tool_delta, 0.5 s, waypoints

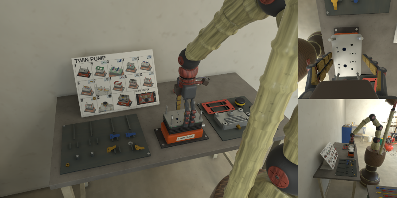R 154 664 795, 0 100 0, -26 0 97, 106. Base. Camera 1582, 0 59 81, 100 0 0

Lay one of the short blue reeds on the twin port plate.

R529508440499500525460 B500500500
